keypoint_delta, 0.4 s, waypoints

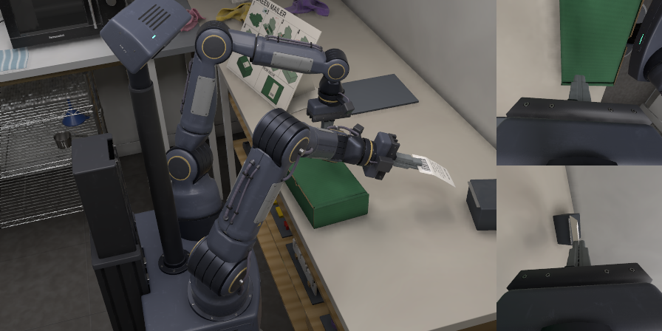R 357 943 1215, 94 34 4, 34 -94 2, 0. L 149 972 1386, -10 99 -4, -95 -11 -31, 0. Base. Camera 1109, -4 60 80, 100 7 0

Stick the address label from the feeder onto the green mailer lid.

R355505519496497536493505537 L500500500496500499505500501 B500500500
